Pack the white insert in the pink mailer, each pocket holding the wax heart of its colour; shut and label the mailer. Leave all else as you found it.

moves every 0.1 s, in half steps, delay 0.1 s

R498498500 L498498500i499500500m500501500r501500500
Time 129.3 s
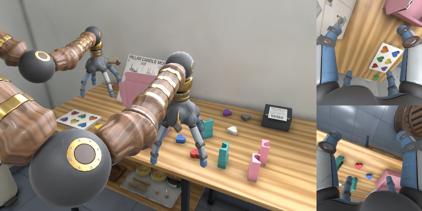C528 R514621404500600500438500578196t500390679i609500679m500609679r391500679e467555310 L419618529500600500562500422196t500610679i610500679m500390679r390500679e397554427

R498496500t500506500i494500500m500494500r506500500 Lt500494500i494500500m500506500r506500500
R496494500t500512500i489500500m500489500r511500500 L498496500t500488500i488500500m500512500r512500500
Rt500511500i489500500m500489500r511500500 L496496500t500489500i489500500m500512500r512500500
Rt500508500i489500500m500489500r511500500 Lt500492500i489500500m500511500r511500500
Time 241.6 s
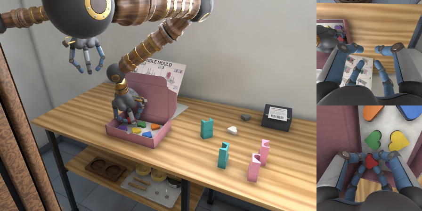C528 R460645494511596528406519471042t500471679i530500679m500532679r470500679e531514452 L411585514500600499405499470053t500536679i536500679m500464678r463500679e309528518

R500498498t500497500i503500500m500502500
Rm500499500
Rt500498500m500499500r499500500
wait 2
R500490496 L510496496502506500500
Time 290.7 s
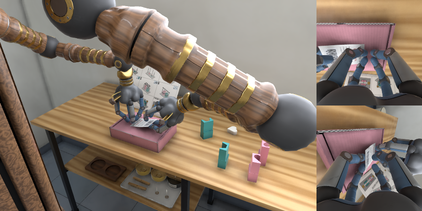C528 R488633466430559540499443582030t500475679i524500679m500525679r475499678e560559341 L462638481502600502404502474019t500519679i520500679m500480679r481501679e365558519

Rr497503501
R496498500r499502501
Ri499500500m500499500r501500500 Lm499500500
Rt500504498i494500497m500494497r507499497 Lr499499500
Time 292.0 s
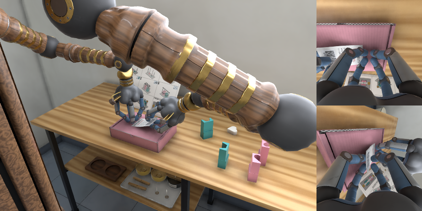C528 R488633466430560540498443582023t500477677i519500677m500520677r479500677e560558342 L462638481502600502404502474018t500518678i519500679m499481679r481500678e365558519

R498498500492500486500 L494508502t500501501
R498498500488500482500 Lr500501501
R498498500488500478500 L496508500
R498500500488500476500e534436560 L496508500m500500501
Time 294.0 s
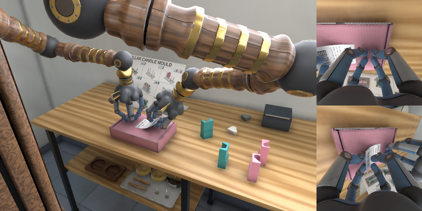C528 R491630465444577532487455588023t500477677i519500677m500520677r478500677e570540353 L460635482501600502404502473021t500521680i519500679m500481679r480501680e363557519

R478468514516500528500e474556458 L460464520t500498499r501499499
R474466518514500526500e474556470 L458466524
R468466520512500520500 L460472522
R466470520508500512500 L468480516
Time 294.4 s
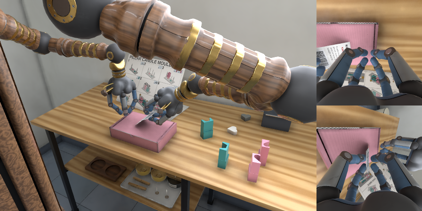C528 R485622469430560539497444583023t500477677i519500677m500520677r478500677e566550347 L451628487502600502404502473019t500519679i519500679m500481679r481500679e353552521

R468476518504500506500 L480486510
R476482514 L490494504
R484486510 L496498500
hold
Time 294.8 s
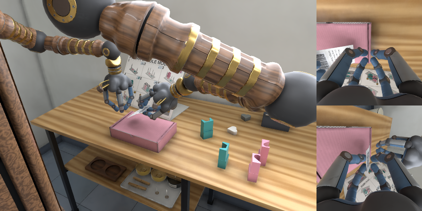C528 R481618472429559540498443582023t500477677i519500677m500520677r478500677e565551349 L449627488502600502404502474019t500519679i519500679m500481679r481500679e351551522

hold
hold
hold
R496504498500498500500
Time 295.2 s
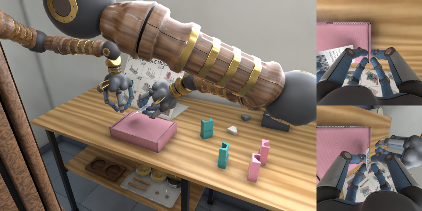C528 R480618472429559540498443582023t500477677i519500677m500520677r478500677e565551349 L450627488501600502404502474019t500519679i519500679m500481679r481500679e351551522

R498510498500494500500
R500518496500492500500
R502526494500490500500 L500500498
R502530492500492498500e494514512 L504500496
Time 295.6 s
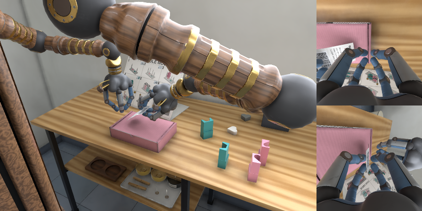C528 R481623471427558535493443582023t500477677i519500677m500520677r478500677e564554350 L450627488501600502404502473019t500519679i519500679m500481679r481500679e351551522

R504528492500494498500e496510510 L512502492
R510526492e494512504 L522506484500498500500
R512526492e492514498 L530510478
R512524492500500500500e492514496 L538510476
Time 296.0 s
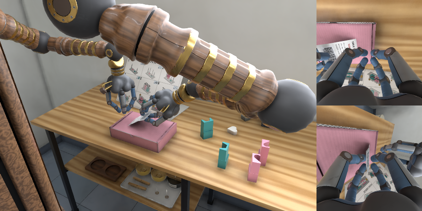C528 R483629470426559534491443582023t500477677i519500677m500520677r478500677e563557350 L455628485501600502404502473019t500519679i519500679m500481679r481500679e357553521

R510522492e492514498 L540512476
R508520492e494510498 L538516474
R506518492 L534518476
R504514494 L530518480
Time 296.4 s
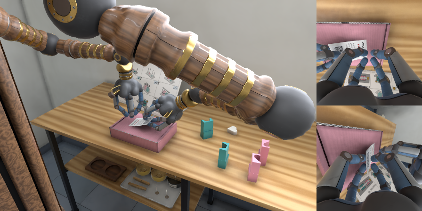C528 R485633468426559533491443581023t500477677i519500677m500520677r478500677e561559348 L464632480501600502404501473019t500519679i519500679m500481679r481500679e367556519

R502510496 L526518484e534506492
L520518486
R498500500 L512516490
L504514494
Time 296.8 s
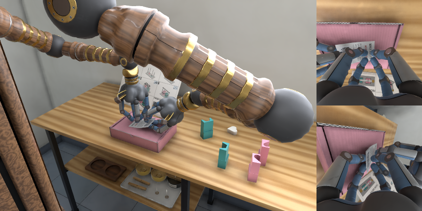C528 R486635468426559533491443581023t500477677i519500677m500520677r478500677e561560348 L469636477501600502404501473019t500519679i519500679m500481679r481500679e373558518

L500514498
L498512498
L498510498
L498510500
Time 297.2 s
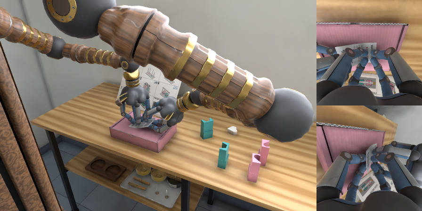C528 R486635468426559533491443581023t500477677i519500677m500520677r478500677e561560348 L469638477501600502404502473018t500519678i518500678m499482678r482500678e373559517

Ri501500500 L498510500m501500501
Rt500498501i503500501m500503501r498500501
Rt500495501i508500501m500507501r494500501 Lt500500501i501500501m501499501r499500501
Rt500493501i510500502m500510502r491500502
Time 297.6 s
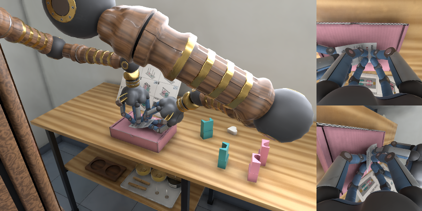C528 R486635468426559533491443581031t500474678i524500678m500524677r476500677e561560348 L469638477501600502404502473017t500519679i518500678m499482679r482500678e373559517

Rt500494501 Lm502499501
Rm500505501r493500502 Lm502499501
Rm500505501r493499502
Ri501500500r493499502 Lm502498501
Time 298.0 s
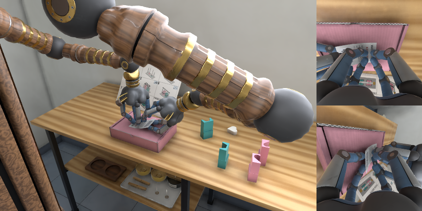C528 R486635468426559534491443581039t500470679i530500679m500528678r473501678e561560348 L469638477501600502404502472017t500518679i518500679m499482679r482500679e373559517

Rm501505501r493499502
Rm501505502r493498502 Lt500501501r498500501
Rm501505502r492498502 Li502500501
Rm501505502
R500500500m501505502r492498503 L498512498
R502500498m501505502r491497503
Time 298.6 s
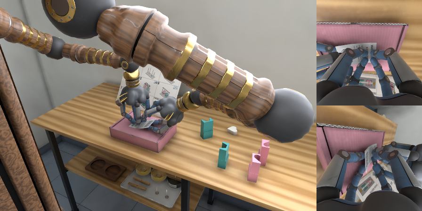C528 R486635468426559534491442581041t500469679i531500679m500530678r471501678e561560348 L469638477501600502404502472017t500518679i518500679m499482679r482500679e373559517

R504500498 Lt500502501m503498501
R508500496
R510500494r493496502 Lr497501501
R508498494m500499499 Lm503497501
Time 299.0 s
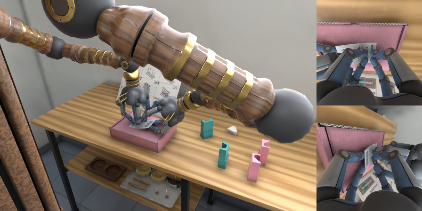C528 R488634467426559534491442581045t500469679i531500679m501534680r469502679e561559347 L469638477501600502404502472017t500518679i518500679m500482679r482500679e373559517

R508498494m500497499
R508498494r495496501
R510498492r496496501 Lt500503501
R510498492 Lm501497501
